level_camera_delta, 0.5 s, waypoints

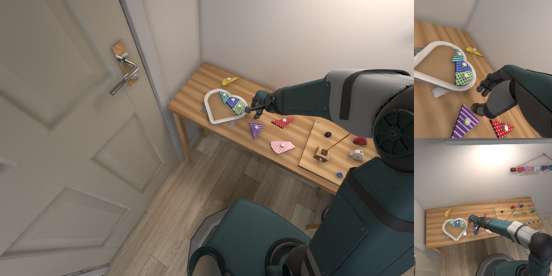R 191 611 435, -6 100 -1, 8 2 100, 26, tips 15 26 124, 24 68 126, 7 67 125. Camera 689, 0 89 46, 100 0 0

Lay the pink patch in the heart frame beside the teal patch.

R601517388495518493499t500500500i500500500m499501500
